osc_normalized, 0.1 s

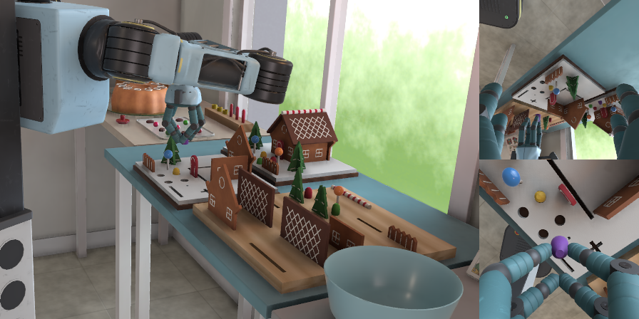R 404 -105 965, 0 0 -100, 35 -94 0, 12, tips 19 -13 130, 19 15 130, -19 5 130, -19 -6 130. L 414 220 1057, 15 -51 -85, 97 25 3, 112, tips 19 66 131, 19 -66 131, -19 -66 131, -19 66 131. Base. Camera -769 -978 1352, 82 49 -29, 53 -85 6

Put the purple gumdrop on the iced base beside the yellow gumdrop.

[-0.001, 0.108, -0.085, -0.004, -0.001, 0.059, 1.00, 0.000, 0.000, 0.000, 0.000, 0.000, 0.000, 0.000, 0.000, 0.000, 0.000, 0.000, 0.000, 0.000, 0.003, 0.000, 0.000, 0.000, 0.000, -1.00, 0.000, 0.000, 0.000, 0.000, 0.000, 0.000, 0.000, 0.000, 0.000, 0.000, 0.000, 0.000, 0.000, 0.000, 0.000]
